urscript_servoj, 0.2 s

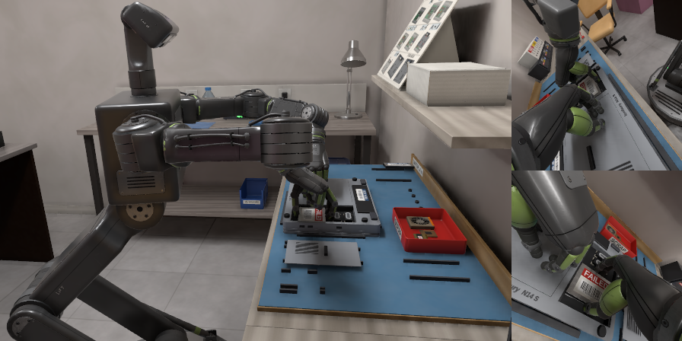R joints 97 31 -106 125 53 -89 111, 431 -95 42, 0 -1 -100, 97 -23 0, 63, tips 15 8 125, 24 86 125, 6 86 125, -10 40 61, -21 39 55. L joints 87 30 -89 91 114 -63 -49, 446 17 60, 1 0 -100, 24 97 1, 8, tips 15 -36 125, 24 -58 125, 6 -59 125, -10 -40 66, -21 -39 60. Torso joints 319. Base. Camera 205 -1072 485, 8 95 -31, 100 -9 -3
servoj([1.6917, 0.5497, -1.8439, 2.1796, 0.9223, -1.5614, 1.9298]) # right
rq_move(88) # right
set_thumb([0.015, 0.008, 0.125]) # right
set_index([0.024, 0.086, 0.125]) # right
set_middle([0.006, 0.086, 0.125]) # right
set_ring([-0.010, 0.040, 0.061]) # right
set_little([-0.021, 0.039, 0.055]) # right
servoj([1.5117, 0.5239, -1.5527, 1.5927, 1.9848, -1.1034, -0.8627]) # left
rq_move(235) # left
set_thumb([0.015, -0.036, 0.125]) # left
set_index([0.024, -0.058, 0.125]) # left
set_middle([0.006, -0.059, 0.125]) # left
set_ring([-0.010, -0.040, 0.066]) # left
set_little([-0.021, -0.039, 0.060]) # left
set_torso([0.319])
set_base([0.000, 0.000, 0.0000])

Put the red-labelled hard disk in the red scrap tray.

servoj([1.6914, 0.5494, -1.8443, 2.1769, 0.9219, -1.5595, 1.9273]) # right
rq_move(126) # right
set_thumb([0.021, 0.067, 0.101]) # right
set_index([0.022, 0.052, 0.118]) # right
set_middle([0.005, 0.055, 0.116]) # right
set_ring([-0.010, 0.040, 0.059]) # right
set_little([-0.021, 0.039, 0.054]) # right
servoj([1.5047, 0.5237, -1.5545, 1.5900, 1.9845, -1.1004, -0.8679]) # left
set_thumb([0.015, -0.035, 0.125]) # left
set_index([0.023, -0.057, 0.126]) # left
set_middle([0.006, -0.058, 0.126]) # left
set_base([0.000, 0.000, 0.0001])
